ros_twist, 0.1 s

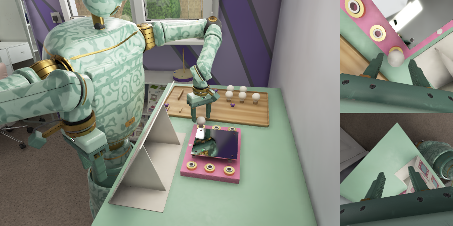R 395 -373 281, 0 0 -100, -99 17 0, 53. L 388 196 87, 1 -2 -100, -56 -83 1, 58. Base. Camera 799 -618 700, -49 69 -54, 84 54 -7

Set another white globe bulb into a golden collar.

right_twist: {linear: {x: 0.000, y: 0.000, z: 0.000}, angular: {x: 0.00, y: 0.00, z: 0.00}}
right_gripper: {position: 0.053}
left_twist: {linear: {x: 0.003, y: 0.005, z: 0.010}, angular: {x: 0.00, y: 0.00, z: 0.00}}
left_gripper: {position: 0.058}
cmd_vel: {linear: {x: 0.000, y: 0.000}, angular: {z: 0.00}}
